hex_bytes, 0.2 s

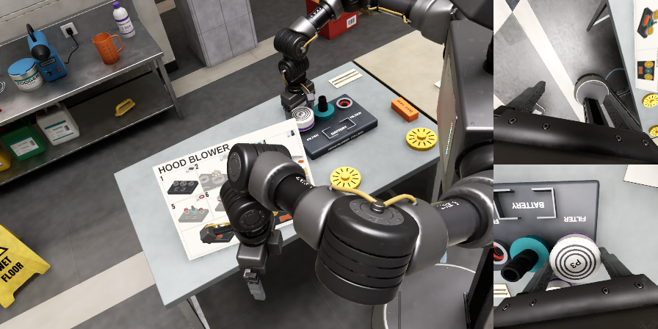R -8 1012 1165, 0 100 0, -78 0 -63, 84. L -114 781 464, 0 100 0, 22 0 97, 110. Base. Camera 1100, -14 71 69, 98 19 0

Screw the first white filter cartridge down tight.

80A7FC8117FD804D20543800800800800800800000800800800
